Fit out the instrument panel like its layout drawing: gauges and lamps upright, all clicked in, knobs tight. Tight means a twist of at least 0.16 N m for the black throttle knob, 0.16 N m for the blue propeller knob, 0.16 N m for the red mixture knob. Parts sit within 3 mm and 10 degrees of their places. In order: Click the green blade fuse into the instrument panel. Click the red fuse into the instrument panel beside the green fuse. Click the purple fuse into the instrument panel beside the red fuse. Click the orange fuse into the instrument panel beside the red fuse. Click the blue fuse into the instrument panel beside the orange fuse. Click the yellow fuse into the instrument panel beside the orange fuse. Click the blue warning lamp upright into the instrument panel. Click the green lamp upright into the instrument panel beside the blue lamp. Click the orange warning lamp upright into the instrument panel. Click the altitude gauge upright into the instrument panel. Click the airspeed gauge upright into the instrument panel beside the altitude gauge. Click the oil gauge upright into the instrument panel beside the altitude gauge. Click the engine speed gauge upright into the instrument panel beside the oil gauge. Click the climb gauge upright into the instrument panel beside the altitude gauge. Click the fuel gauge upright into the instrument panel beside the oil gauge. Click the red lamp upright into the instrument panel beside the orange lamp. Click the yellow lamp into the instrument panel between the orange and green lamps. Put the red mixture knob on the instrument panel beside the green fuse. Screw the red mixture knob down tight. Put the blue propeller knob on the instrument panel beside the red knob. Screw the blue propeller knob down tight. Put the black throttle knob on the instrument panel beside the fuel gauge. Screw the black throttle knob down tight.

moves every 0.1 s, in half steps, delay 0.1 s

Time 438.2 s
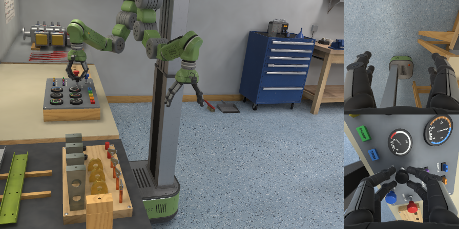C522 R387633688500600500400500496022t518481647i518519646m482519647r482481647e426597749 L525621589500600500404500474126t518574647i518426647m482426647r482574647e491579655

R500500503500454500500i500499500
R500500503500414500500m500499500r500501500
R502498504500396500500
R502498504499392502500
R502498501500390500500
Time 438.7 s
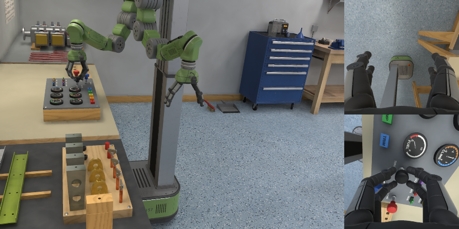C522 R387633688500600500429500430020t518482647i518518647m482518646r482482646e426596750 L525621589500600500404500474126t518574647i518426647m482426647r482574647e491579655

R500500503500390500500
R500500503500392500500
R500498503500392500500
R502498501500392500500
R500500503500392500500
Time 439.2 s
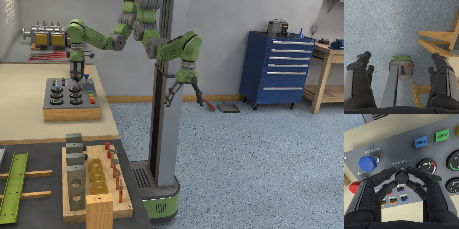C522 R387633688500600500524500403020t518482647i518518647m482518646r482482646e426593750 L525621589500600500404500474126t518574647i518426647m482426647r482574647e491579655

R502500504500392500500
R500498503500392500500
R502498501500392500500
R502498501500392500500
R500500503500390500500
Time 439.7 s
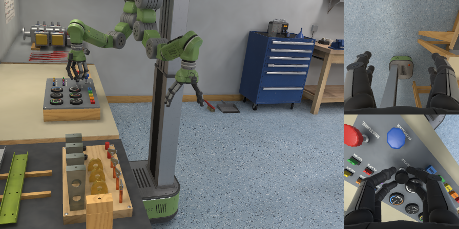C522 R387633688500600500595500470020t518482647i518518647m482518646r482482646e427590751 L525621589500600500404500474126t518574647i518426647m482426647r482574647e491579655

R500498503500390500500
R502498504500392500500
R502498501498392499500
R500500503498392499500
R500498503500392500500
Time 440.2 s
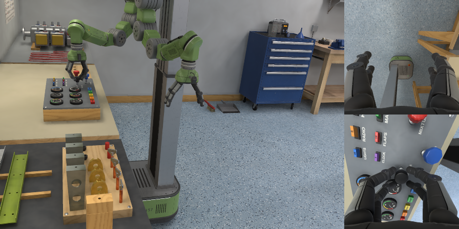C522 R387633688500600500567500574020t518482647i518518647m482518646r482482646e427586752 L525621589500600500404500474126t518574647i518426647m482426647r482574647e491579655

R500500503499392502500
R500500503499392502500
R502498504500392500500
R503498502500392500500
R502498501500392500500
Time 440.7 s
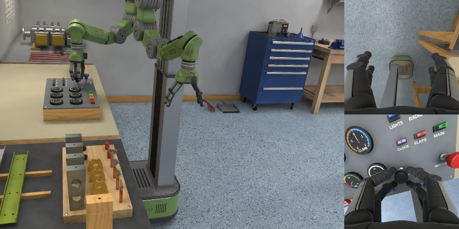C522 R387633688500600500472500596020t518482647i518518647m482518646r482482646e428583752 L525621589500600500404500474126t518574647i518426647m482426647r482574647e491579655

R500500503500398500500
R500498503500436500500
R500498503498478499500
hold
Rt500503500i500497500m500498500r500503500
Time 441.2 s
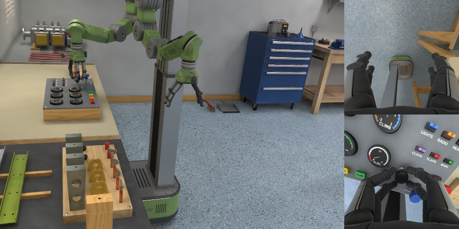C522 R387633688500600500437500578020t518482647i518518647m482518646r482482646e428581753 L525621589500600500404500474126t518574647i518426647m482426647r482574647e491579655

Rt500505500i500495500m500495500r500505500
Rt500505500i500495500
Rt500505500i500495500m500495500r500505500
Rt500501500i500495500m500495500r500505500
Rt500499500i500499500m500495500r500505500
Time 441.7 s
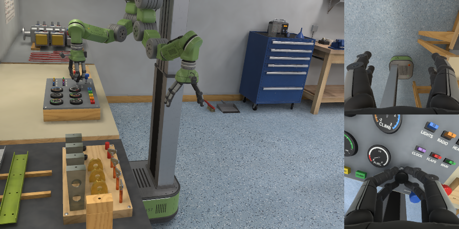C522 R387633688500600500438500578010t518486647i518513647m482512647r482488647e428581753 L525621589500600500404500474126t518574647i518426647m482426647r482574647e491579655

Rm500495500r500500499
Rm500494499r500500499
Rm500494499
Rt500504499i500495498m500495498r500506499
Rt500508497i500489496m500490496r500512496
Rt500512495i500483493m500484492r500517493
R502500501500508500500t500510496i500486494m500486493r500513494
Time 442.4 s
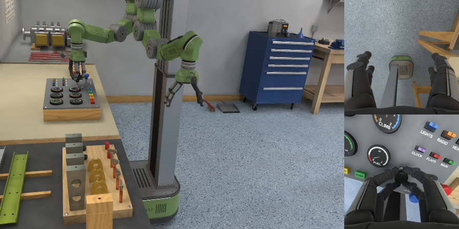C522 R387633688500600500438500579005t519489646i518510646m482507646r482491646e428581753 L525621589500600500404500474126t518574647i518426647m482426647r482574647e491579655

R502498501500546500500t500506497i500489495m500489494r500510495
R502498501500586500500t499507497i500488495m500488494r500511495
R502498501500606500500t499508497i500486494m500486494r500512495
R502498501500608500500t499510496i500484493m500485493r500514494
R502498501500608500500m500484493
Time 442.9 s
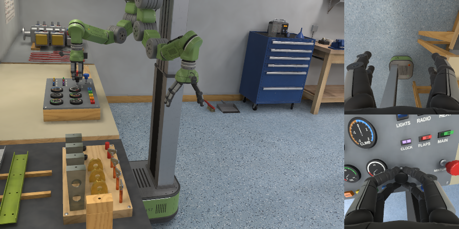C522 R387633688500600500517500598004t519489646i518510646m482507646r482492646e428584752 L525621589500600500404500474126t518574647i518426647m482426647r482574647e491579655

R499498502500610500500m500484492r500515493
R499498502500610500500
R500498503502610501500
R500498503502610501500
R498498503500608500500
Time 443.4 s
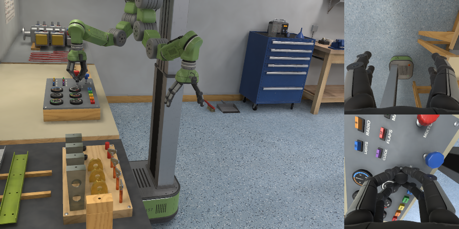C522 R387633688500600500590500544004t519489646i518509646m482507646r482492646e427588751 L525621589500600500404500474126t518574647i518426647m482426647r482574647e491579655

R499498504500608500500
R499498504500610500500
R499498504500610500500
R499498504500610500500
R501498506500610500500
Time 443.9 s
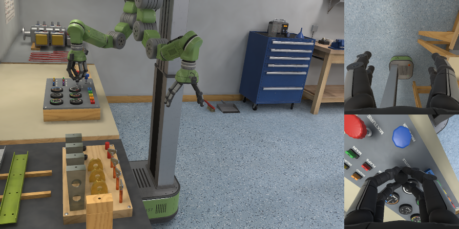C522 R387633687500600500578500437004t519490646i518510646m482507646r482492646e427591751 L525621589500600500404500474126t518574647i518426647m482426647r482574647e491579655

R501498506500608500500
R501498506500608500500
R501498506500610500500
R502498504500610500500
R504498505500602500500
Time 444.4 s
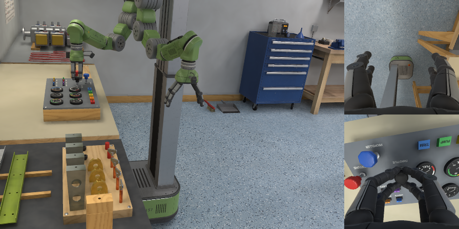C522 R387633688500600500497500400003t519490646i518509646m482507646r482493645e426595750 L524621589500600500404500474126t518574647i518426647m482426647r482574647e491579655

R504498505500564500500
hold
R504498505500504500500
hold
hold
R504496505500514500500
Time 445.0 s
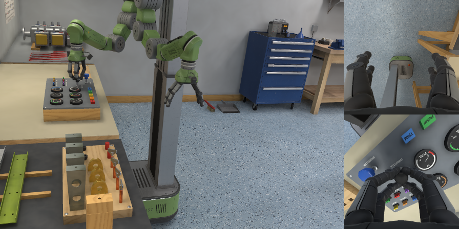C522 R387633688500600500469500405002t519490646i518508646m482507646r482494645e426595750 L524621589500600500404500474126t518574647i518426647m482426647r482574647e491579655

R504496505500526500500
R504498505500518500500
hold
hold
Rt499510496i500485493
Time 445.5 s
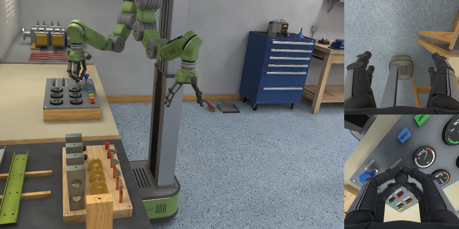C522 R387633688500600500458500409003t519490646i518508646m482507646r482494645e426596750 L524621589500600500404500474126t518574647i518426647m482426647r482574647e491579655

Rt499506497i500491495m500490495r500507496
R504496505t499498500i500502499m500502499r500496500
Rt499493500i500509500m500510500r500489501
R502496504500502500500t499492501i500510501m500511501r500487502
Rt499493501i500509501m500511501r500486502
R503500502t500497501i500505501m500505501r500493501
Rt501500500i500501500m500501500r500499500
Rt500501500i500499500m500499500
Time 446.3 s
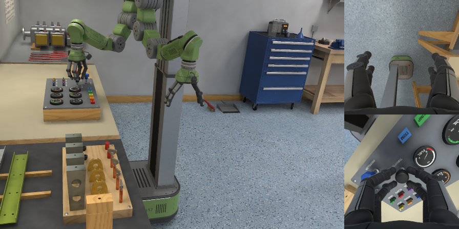C522 R387633688500600500457500410022t518481647i518519647m482519647r482480647e426595750 L525621589500600500404500474126t518574647i518426647m482426647r482574647e491579655

Rt500501500
R500498503r500501500
hold
hold
hold
hold
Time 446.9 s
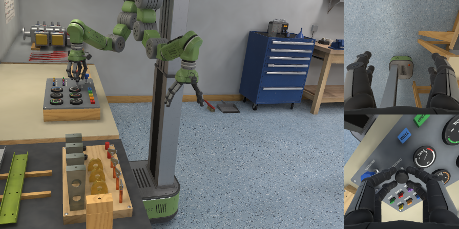C522 R387633688500600500458500409020t518482647i518518646m482518647r482482647e426595750 L525621589500600500404500474126t518574647i518426647m482426647r482574647e491579655

R502500501
hold
R500500503
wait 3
R502496501
R502490501
R502480504
R502470504t500497500i500503500m500502500r500497500
